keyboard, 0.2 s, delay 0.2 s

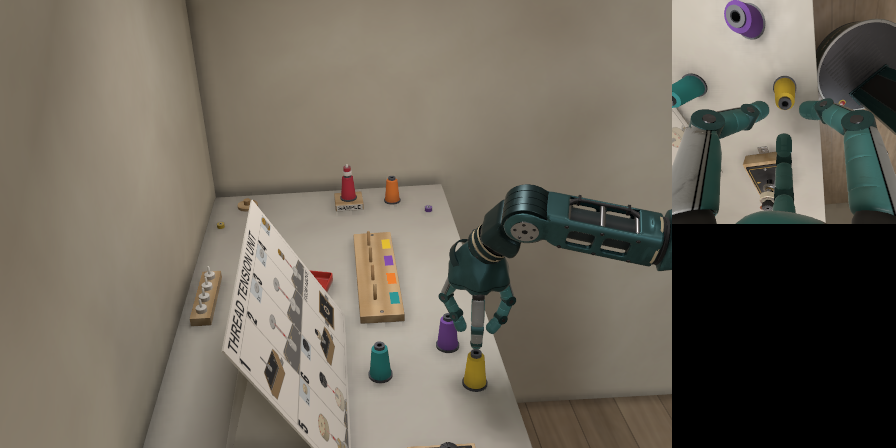R 185 710 922, 0 100 0, 77 0 -64, 37, tips 0 -27 152, 23 14 152, -23 14 152. Base. Camera 822, -3 48 88, 100 6 0

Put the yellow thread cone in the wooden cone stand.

> d1 f6 w1
